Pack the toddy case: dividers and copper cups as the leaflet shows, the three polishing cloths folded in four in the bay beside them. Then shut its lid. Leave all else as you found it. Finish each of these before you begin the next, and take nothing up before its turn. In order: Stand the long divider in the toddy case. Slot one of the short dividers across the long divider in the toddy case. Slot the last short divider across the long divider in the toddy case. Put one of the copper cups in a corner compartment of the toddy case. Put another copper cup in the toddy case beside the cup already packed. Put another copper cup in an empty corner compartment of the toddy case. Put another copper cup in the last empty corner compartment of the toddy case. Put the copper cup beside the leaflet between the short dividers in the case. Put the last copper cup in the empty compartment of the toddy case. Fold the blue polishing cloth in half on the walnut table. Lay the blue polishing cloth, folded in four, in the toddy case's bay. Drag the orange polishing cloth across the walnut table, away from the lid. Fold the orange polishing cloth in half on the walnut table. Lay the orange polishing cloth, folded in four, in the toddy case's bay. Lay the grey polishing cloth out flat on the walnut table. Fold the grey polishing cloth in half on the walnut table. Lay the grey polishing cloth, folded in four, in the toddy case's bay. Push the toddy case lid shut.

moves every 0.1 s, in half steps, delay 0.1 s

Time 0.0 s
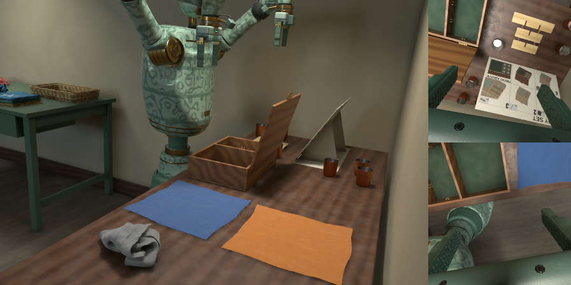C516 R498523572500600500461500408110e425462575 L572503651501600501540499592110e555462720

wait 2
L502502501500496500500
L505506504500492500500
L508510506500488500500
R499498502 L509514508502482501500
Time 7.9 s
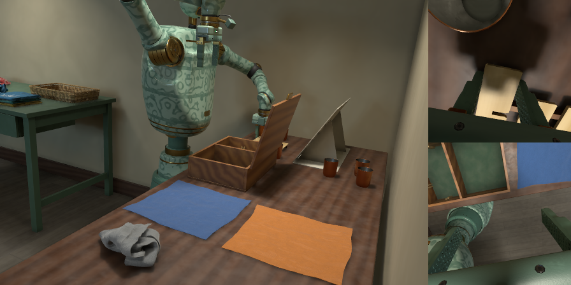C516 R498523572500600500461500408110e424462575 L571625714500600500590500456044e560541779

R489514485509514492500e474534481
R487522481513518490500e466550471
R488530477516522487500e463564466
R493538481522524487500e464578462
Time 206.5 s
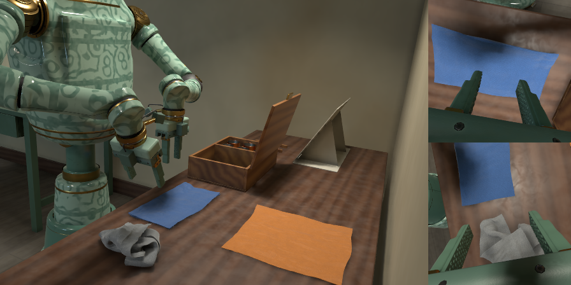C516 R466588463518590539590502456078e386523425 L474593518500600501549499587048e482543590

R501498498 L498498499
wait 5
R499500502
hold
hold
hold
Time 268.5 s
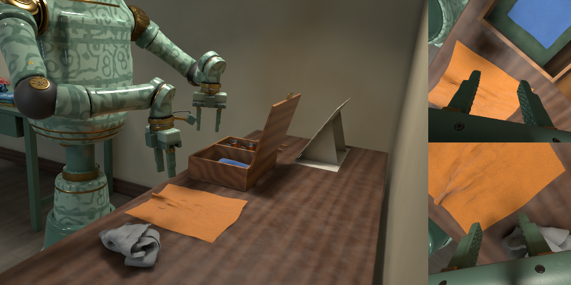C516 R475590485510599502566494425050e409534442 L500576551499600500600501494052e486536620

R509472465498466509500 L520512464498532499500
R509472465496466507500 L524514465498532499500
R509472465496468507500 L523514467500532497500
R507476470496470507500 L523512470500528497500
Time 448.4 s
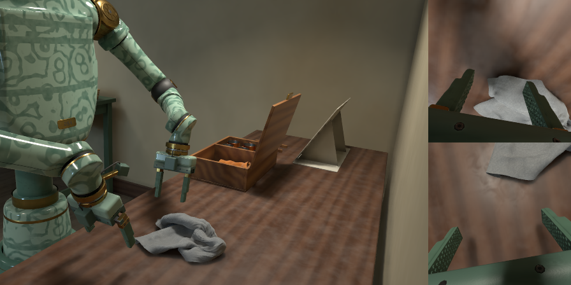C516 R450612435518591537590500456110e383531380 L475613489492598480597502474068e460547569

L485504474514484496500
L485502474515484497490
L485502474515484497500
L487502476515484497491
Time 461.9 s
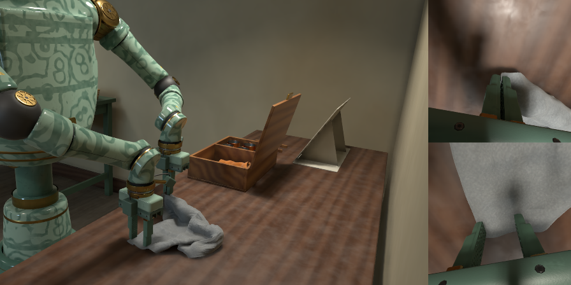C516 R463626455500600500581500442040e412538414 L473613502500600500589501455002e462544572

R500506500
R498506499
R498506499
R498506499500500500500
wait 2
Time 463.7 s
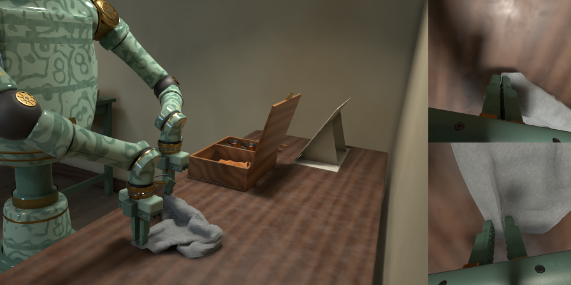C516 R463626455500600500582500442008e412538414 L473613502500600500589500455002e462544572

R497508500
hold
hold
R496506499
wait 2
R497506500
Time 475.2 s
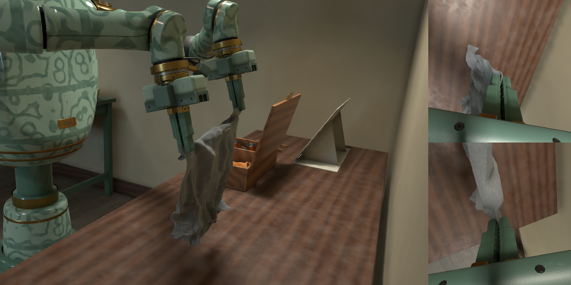C516 R493550411526596486586471458003e412498387 L520540463527595487585470458002e485509537

R497500497 L500500506
R495500496 L502498507
R495498493 L502498507
R495498493 L502498507
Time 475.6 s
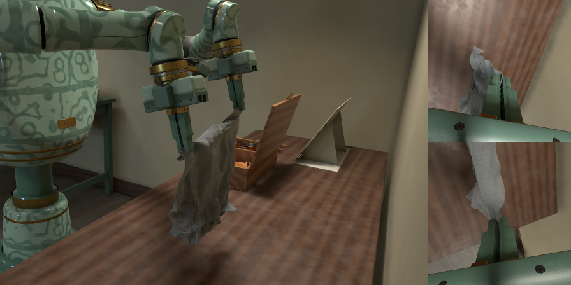C516 R493550410526596486586471458003e412498386 L520540464527595487585470458002e485509538

R495498493 L502500507
R500500500 L498498499
R500500503
L498498499
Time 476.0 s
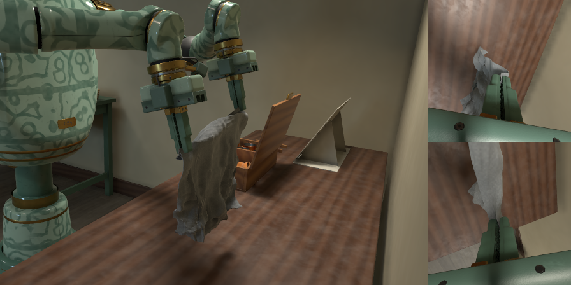C516 R493550409526596487586471458003e412498386 L520540465527595487585470458002e485509538

hold
hold
hold
hold
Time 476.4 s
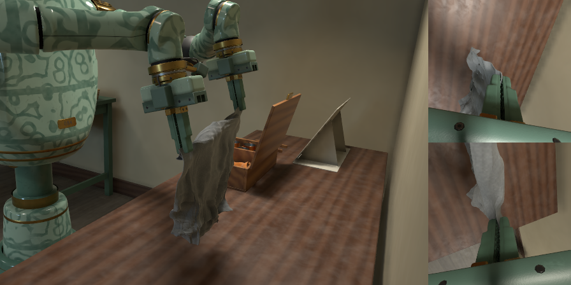C516 R492550409526596487586471458003e412498386 L520540465527595487585470458002e485509538

hold
hold
hold
hold
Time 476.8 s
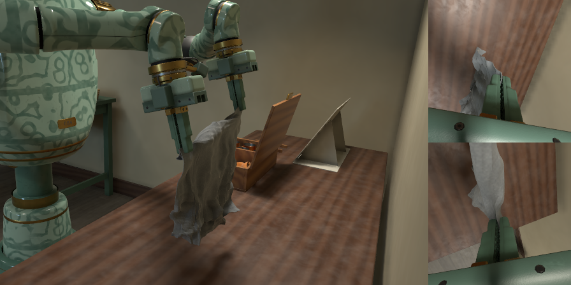C516 R493550409526596487586471458003e412498386 L520540465527595487586470458002e485509538

hold
hold
hold
hold
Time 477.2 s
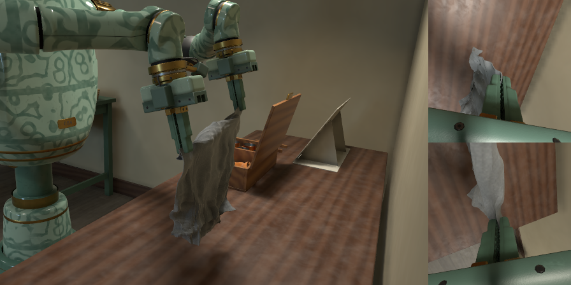C516 R493550409526596487586471458003e412498386 L520540465527595487586470458002e485509538

hold
hold
hold
hold
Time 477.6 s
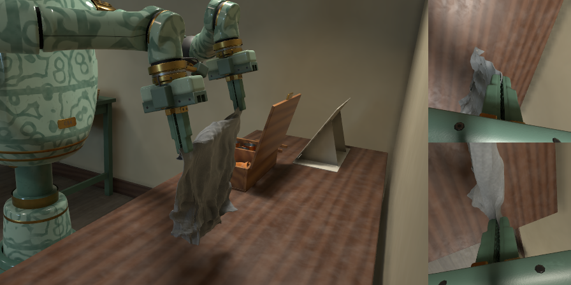C516 R493550409526596487586471458003e412498386 L520540465527595487586470458002e485509538

hold
hold
hold
hold
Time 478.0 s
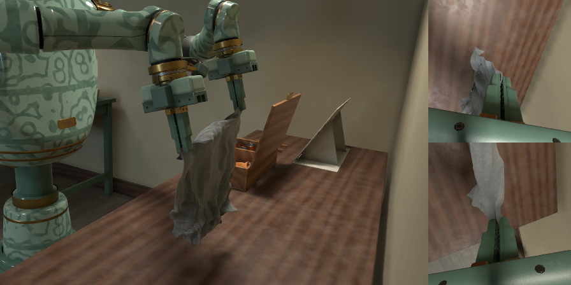C516 R493550409526596487586471458003e412498386 L520540465527595487585470458002e485509538

hold
hold
hold
R500508500 L499510502
R500518500 L500522500
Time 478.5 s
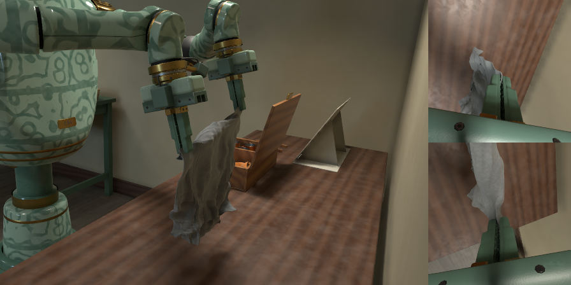C516 R493550409526596486586471458003e412499386 L520540465527595487585470458002e485509538

R499532502 L497536500
R497540503501500498500 L494544500
R492546506 L488550505
R485548508 L478552510
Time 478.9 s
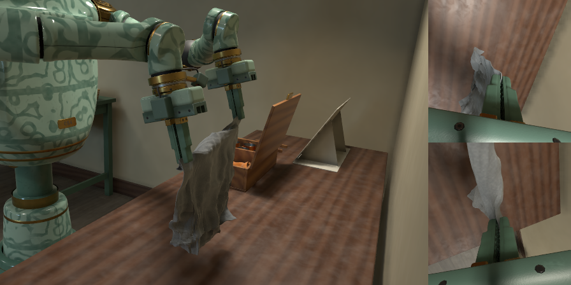C516 R492558410526596487586471457003e411503387 L519548465527595487586470458002e484515539

R478548510 L470554514502500501500
R474548512 L464552517
R470546514500500503500 L462548520500500503500
R466542516502500504500 L459546520502502504500
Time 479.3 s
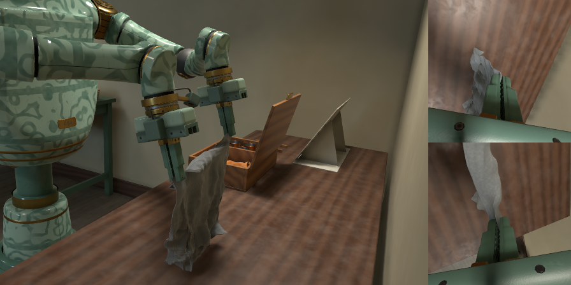C516 R488568412527596487586470457003e408509386 L513559468526596487586471457002e482521544

R463540519502500504500 L458544522
R460538519502500504500 L456544521502500504500
R460538519503500505500 L456544521503500505500
R460538519 L456544521503500505500
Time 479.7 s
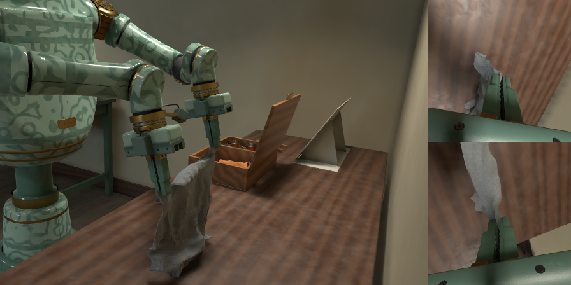C516 R480576416524596488586474457003e405513384 L504569472523597488586474457002e479526549

R460540519502500504500 L458546522502500504500
R460538519502500504500 L458546522502500504500
R462538520503500505500 L456544521502500504500
R462538517503500505500 L456544521502500504500
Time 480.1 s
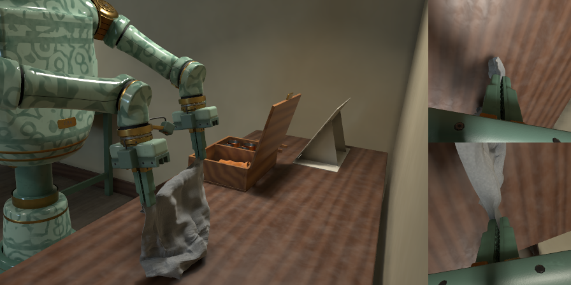C516 R473584420521597490587477457003e402517384 L496578477520597490587477456002e476531554

R460538519 L456544521503500505500
R460538519502500504500 L456544521503500505500
R460538519500500506500 L458544522502500504500
R462538517500500506500 L458544522502500504500e476528519
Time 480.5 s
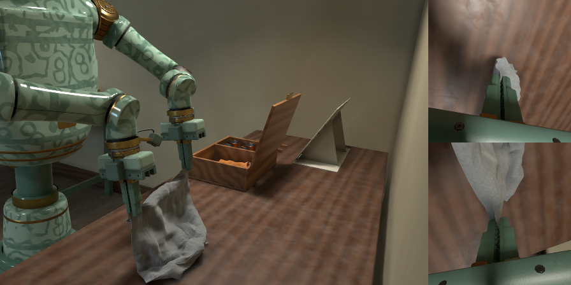C516 R465593424518598492588481456003e399521384 L487587481517598492588481456002e473536558

R462538520503500505500 L458544522502500504500
R460538519 L456544521502500504500
R460538519502500504500 L456546521502500504500
R460538519502500504500 L456546521502500504500
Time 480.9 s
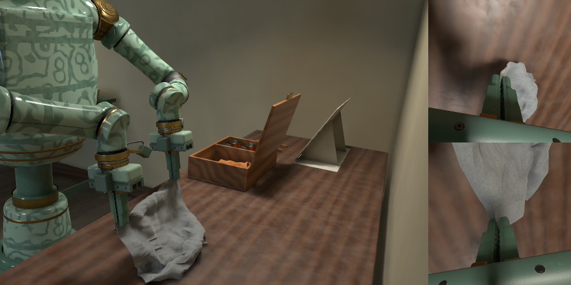C516 R457601428515599493588484456003e396526384 L478597485514599493588484456002e468541562

R462538520503500505500 L458544522502500504500
R462538517 L458544522502500504500
R462538517502500504500 L456544521502500504500
R460538519502500504500 L456544521503500505500
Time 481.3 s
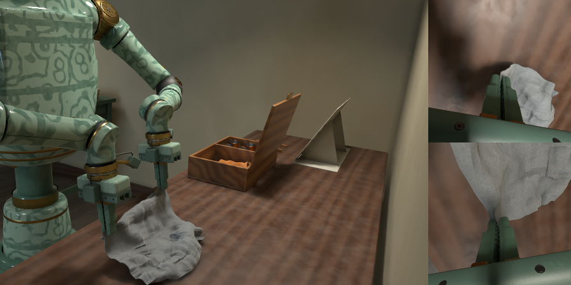C516 R449609432512599495589487456003e393530385 L469606490511599494589487456002e463545565

R462538520503500505500 L456544521
R462538520 L458544522503500503500
R460538519502500504500 L456544521502500504500
R460534519502500504500 L456542521502502504500
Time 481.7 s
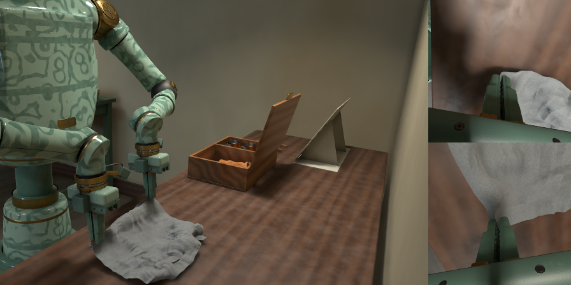C516 R441617436509600496589491455003e391535387 L460615494509600496589491456002e459549568

R464528517 L460534519
R469522515 L464526517
R475516511 L473518514
R484512507 L482512509
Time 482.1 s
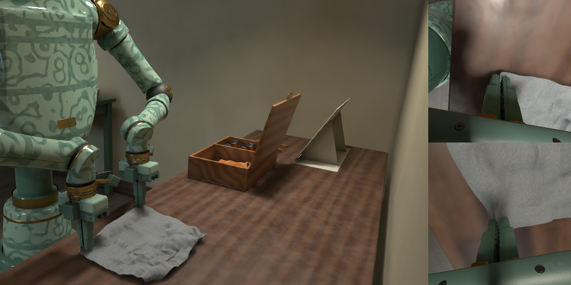C516 R434622439507600497589492455003e388538388 L452622498507600496589492455002e455551570

R492506504 L490506505
hold
hold
hold
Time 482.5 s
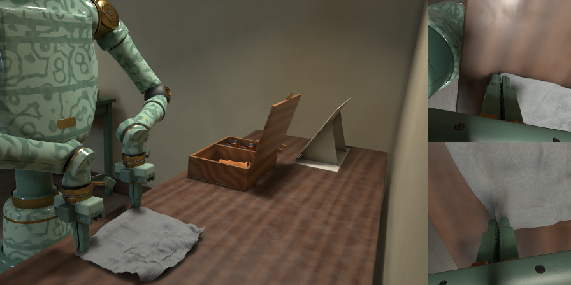C516 R432624440507600497589492455003e387539388 L450624499507600496589492455002e454551571

R500484500
R501468498
R504460498
R503464500500500500531 L500500500500500500526
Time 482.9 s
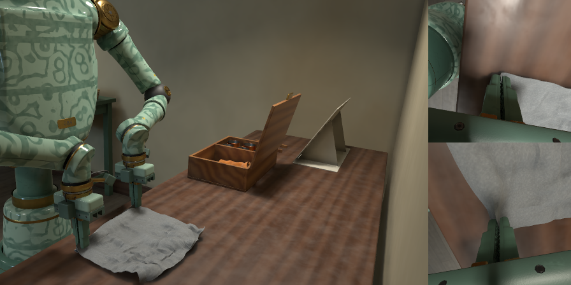C516 R433619440507600497589492455003e388537387 L450623499507600496589492455002e454551571

R500476500
R500490500
hold
hold
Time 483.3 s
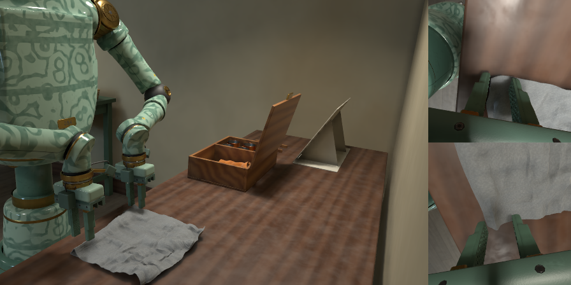C516 R433615439507600497589492455034e388535386 L451624499507600496589492455028e454551571

hold
R499490502 L497484500
R497476500 L496468502
R498462499 L500452500
R501452498499500502503 L507444498502498501504
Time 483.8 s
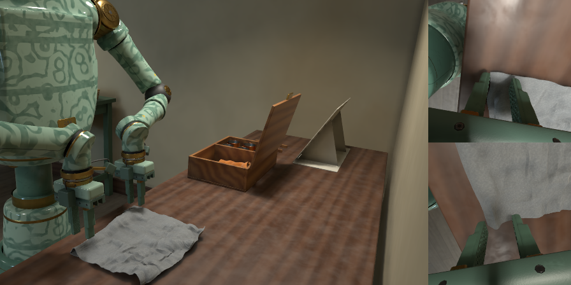C516 R433612440507600497589492455034e388533384 L450619499507600496589492455028e455550572

R513450490e517466486 L529440491
R528452479500500503500 L548444483502500504506
R539456473502500504500 L561446478
R544458469502500504504 L566448478502500504504
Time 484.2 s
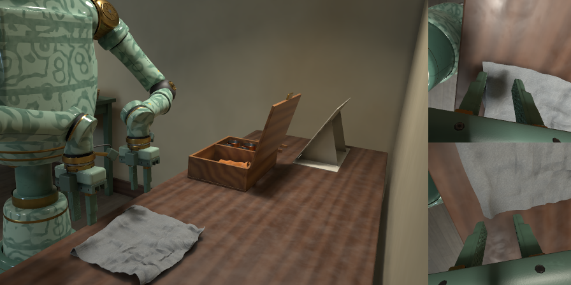C516 R436602437506600497589493455037e391526381 L457607497505600497589494456036e462545569

R543458468502500504500 L566448478
R543458468502500504503 L566448478502500504503
R544458469 L565448476
R544458469502500501503 L565448476502500501504
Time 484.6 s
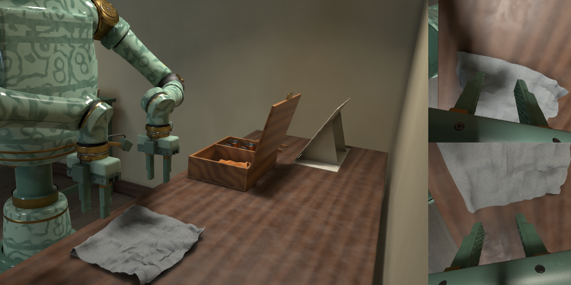C516 R445594430503600498589497455044e395520380 L471597492503600498589497455043e469539564

R543458468500500503500 L565448479502500501500
R543458468502500504500 L565448479502500504500
R539462473 L557452480
R532468478502500501500 L548460483502500501503
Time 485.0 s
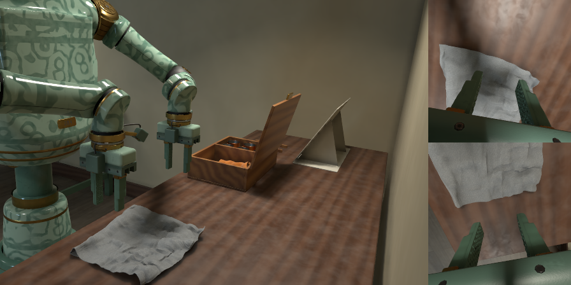C516 R455585423501600499590499456047e398515380 L485586487501600500590499455047e476532558

R523478483 L534472487
R515484489500500500503 L522480493500500500500
R507492495 L511490496
R501496498
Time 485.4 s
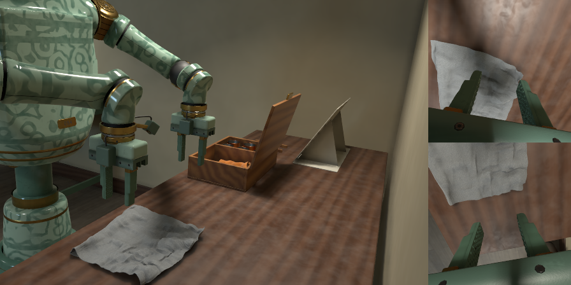C516 R459581420500600500590500456050e399513380 L491581484500600500589500455050e478529555

hold
hold
hold
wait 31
R496512505 L493512499
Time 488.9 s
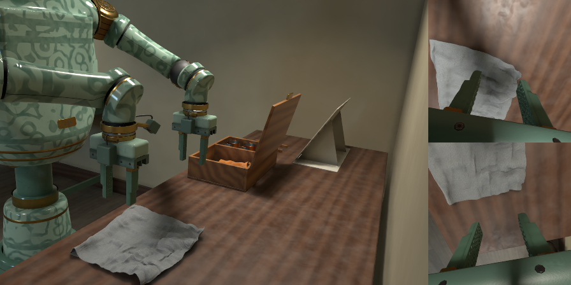C516 R459581420500600500590500456050e399513380 L492581484500600500590500455050e478529555

R492526509 L486526498
R487544515 L476544498
R485556521 L470556495e475538495
R481568526 L464568493
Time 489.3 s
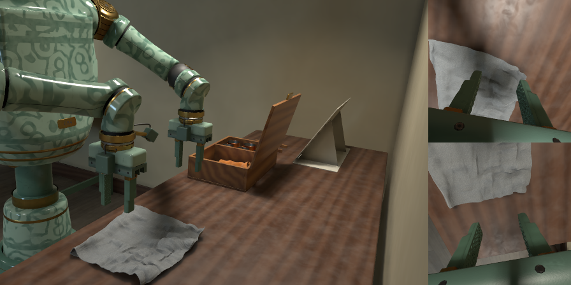C516 R457590423500600500590500456050e399517381 L487589484500600500590500455050e474534555

R479574527500502500500 L461574493
R477578527 L458578493500500500500
R478578526 L458578493
R482580521500500500500 L467580496
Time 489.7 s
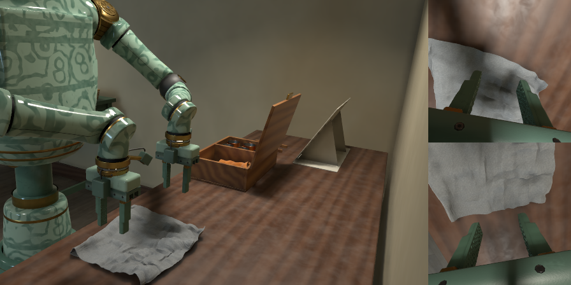C516 R453606428500600500589500455050e398527386 L479605482500600501589500455050e468543553

R489578517 L477580496
R494572508 L487574497
R497562503 L496562499
R500546500 L499546502
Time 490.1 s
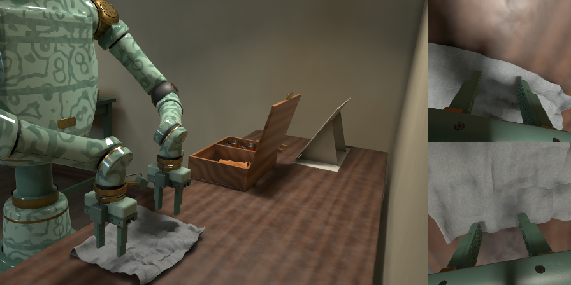C516 R451621431499600500589501455050e397535392 L476621482500600501589501455050e462548550

R500530500 L500530500
L500516500
R500504500
hold
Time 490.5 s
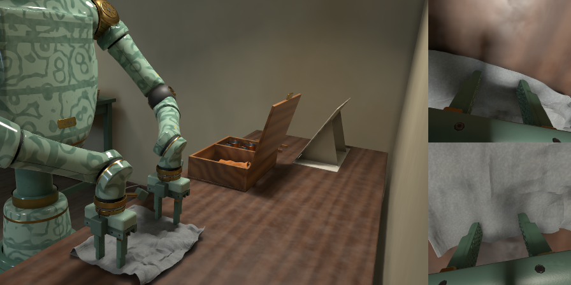C516 R451625430499600500589501455050e397537394 L476625482500600500589500455050e461549549

hold
R499498502500500500497
R499500502 L499500502
R500504500 L499504502
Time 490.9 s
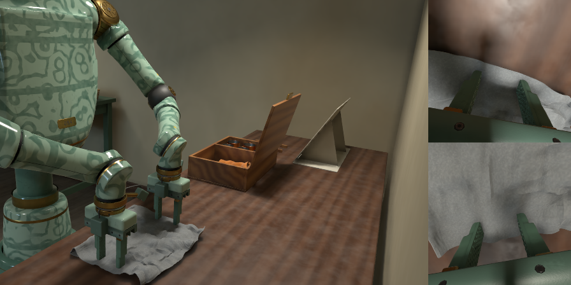C516 R451625431499600500589501455047e397537394 L476625482500600500589500455050e461549549

R500506500 L500506500
R500504500 L500504500
R500504500 L500504500
R500506500 L500504500500500500497
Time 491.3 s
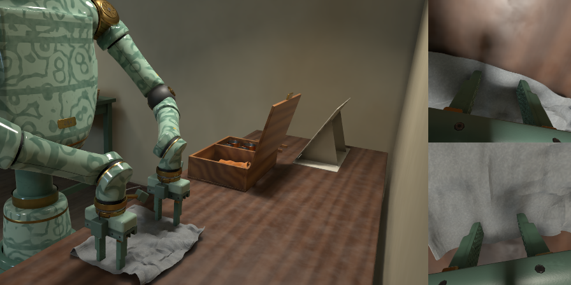C516 R451626431499600500589501455047e397537394 L476626482500600500589500455050e461550549

R498506499 L500506500
hold
L500504500
hold
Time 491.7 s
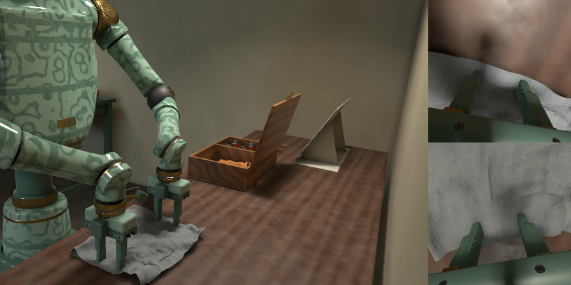C516 R451626431500600500589500455047e397537394 L476626482500600500589500455047e461550549

hold
R498506499500500500493 L499504502500500500494
hold
R497504500
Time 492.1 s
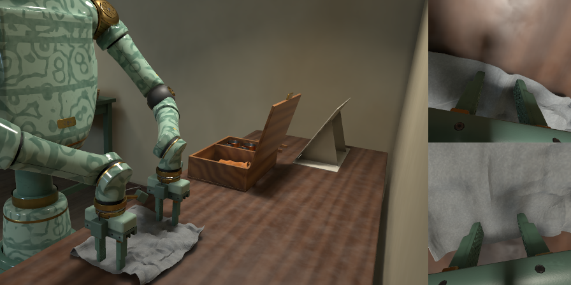C516 R451626431500600500589500455041e397537394 L476626482500600500589500455041e461550549

hold
R498504499502500501494 L500506500499500502494
hold
R500506500500500500494 L499504502500500500494
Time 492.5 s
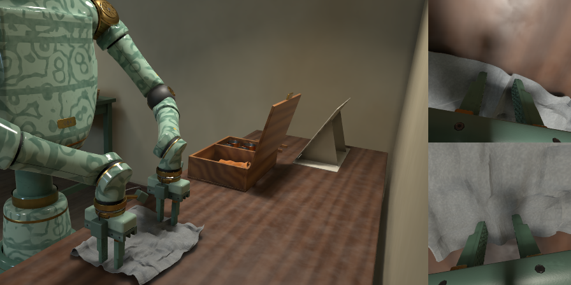C516 R451626431500600500589500455035e397537394 L476626482500600500589500455035e461550549

hold
R497506500499500502494 L499504502500500500494
R497504500
R497504500500500500494 L500504500500500500493
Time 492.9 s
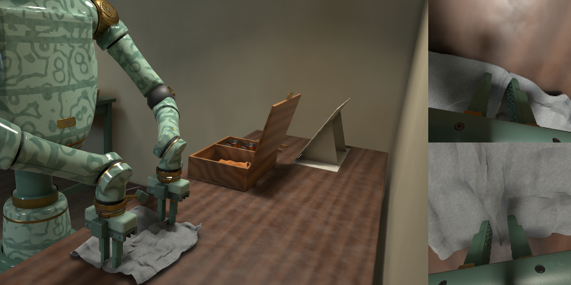C516 R451626431500600500589500455023e398537394 L476626482500600500589500455023e461550549

hold
R498506499502500501491 L499504502500500500492
R498506499502500501491 L499504502500500500492
R498504499500500500495
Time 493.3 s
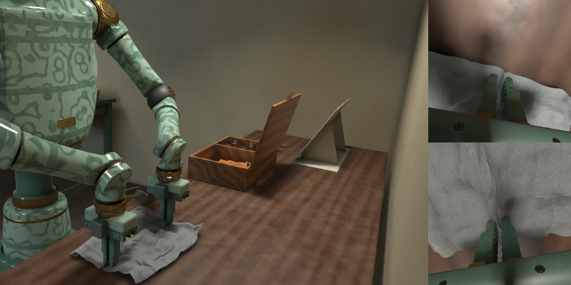C516 R451626431500600500589500455007e397537394 L476626482500600500589500455008e461550549

hold
R498506499
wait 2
R498504499
hold
L500506503
R498506499
hold
L499504502
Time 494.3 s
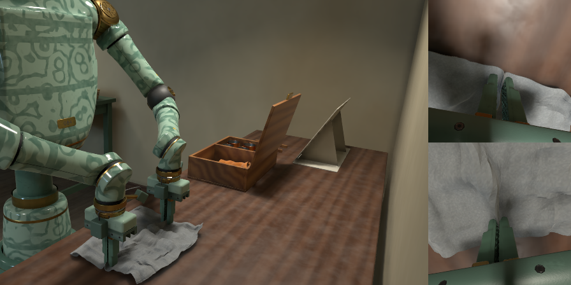C516 R451626431500600500589500455002e397538394 L476626482500600500589500455008e461550549

hold
R498504499
L502504501500500500495
hold
R498506499
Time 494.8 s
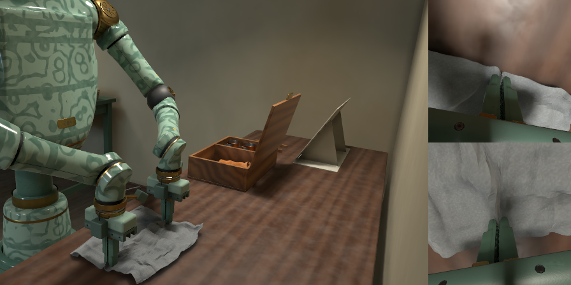C516 R451626431500600500589500455002e397538394 L476626482500600500589500455002e461550549

L499506502
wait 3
R498496499 L500494503
R498484499 L500484503
R498468499 L502468501
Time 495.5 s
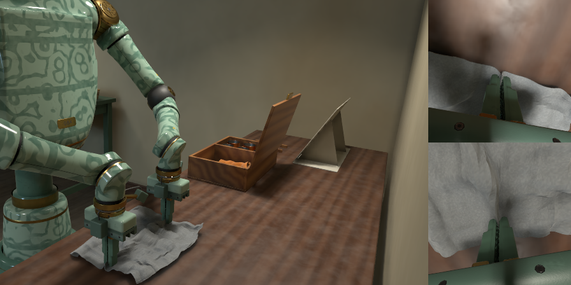C516 R451625431500600500589500455002e397537393 L476625482500600500589500455002e461549550

R497454500 L499456502
R496446499 L499446502
R498442499 L500442503
R498440499 L502438501
